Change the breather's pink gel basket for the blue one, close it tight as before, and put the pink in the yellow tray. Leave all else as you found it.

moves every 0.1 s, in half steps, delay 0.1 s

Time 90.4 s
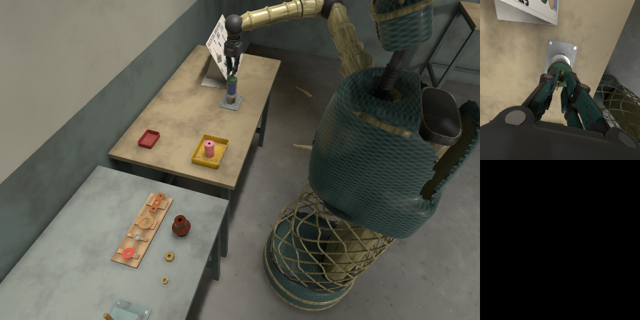C548 R502700590500600500593500463016e618628620

R474502512
R476512516
R488522516
R499526513
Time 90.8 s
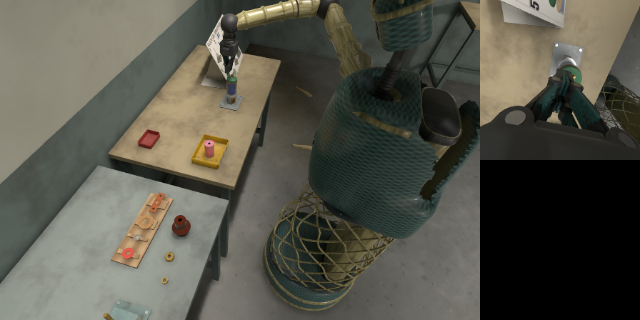C548 R497703593500600500593500463000e614629619

R505516508
R502504501
hold
hold
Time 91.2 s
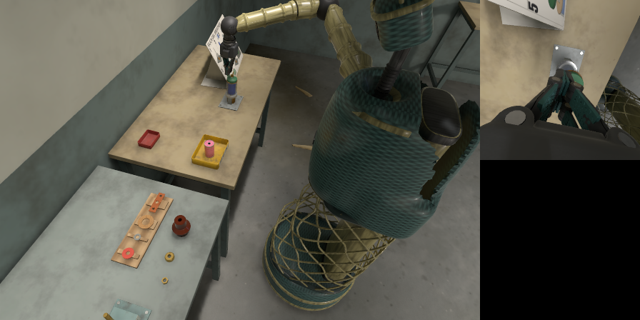C548 R498705594500600500593500463000e615629619

hold
R502498501
hold
R503498499
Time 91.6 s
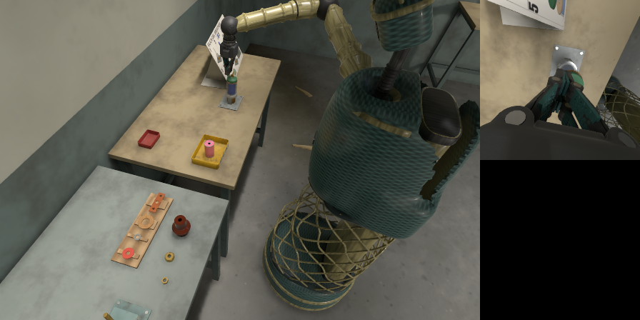C548 R498705594500600500593500463000e615629619

R503498499
hold
hold
hold
R505500515500488500500
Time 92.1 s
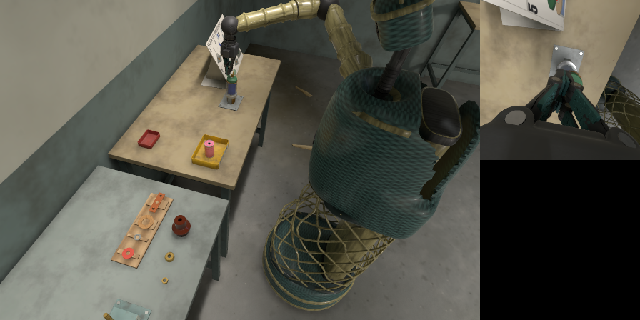C548 R498705594500600500593500463000e615630620

R515502526500476500500
R537502521500470500500
R550500503500470500500
R543498487500470500500
